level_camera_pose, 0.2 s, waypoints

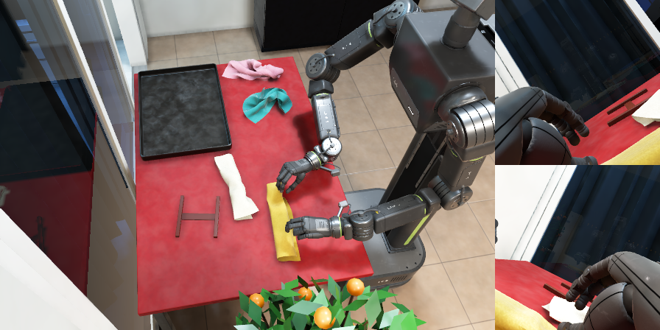R 129 1098 707, -49 71 -52, -74 -64 -18, 20, tips 12 23 104, 20 55 105, 6 55 105, -8 34 55, -18 33 50. L 144 1094 563, -67 73 11, 74 66 11, 20, tips 13 -23 104, 20 -56 105, 5 -55 105, -8 -34 56, -18 -33 50. Base. Camera 1161, 1 81 59, 100 -1 0
R532774427451571448426436482020t500500500i500500500m500500500r500500500l500500500 L536774391433573511574566511020t500500500i500500500m500500500r500500500l500500500 B500500500

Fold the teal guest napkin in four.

R532770430463577447422444473020 L535768391442581512582556512020t500500501i500499500r500501500
